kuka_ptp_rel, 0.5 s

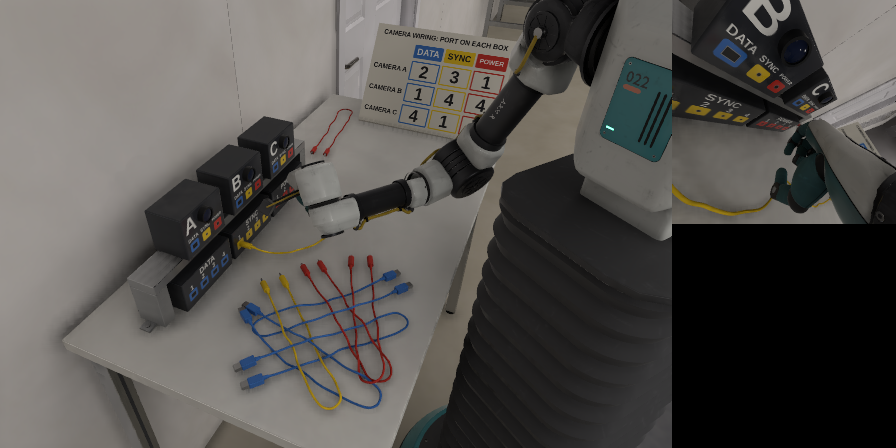R joints 0 23 93 -30 -107 81, 294 -505 73, -29 -23 -93, -5 -97 25, 11, tips 18 29 106, 18 65 108, 7 43 74, -10 40 66, -21 39 59. Torso joints 452. Base. Camera 676 308 722, -38 -69 -62, -87 48 1

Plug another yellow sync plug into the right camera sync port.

PTP_REL {A1 -6.05, A2 6.13, A3 5.58, A4 5.94, A5 1.66, A6 -17.15}
GRIP(10.7)
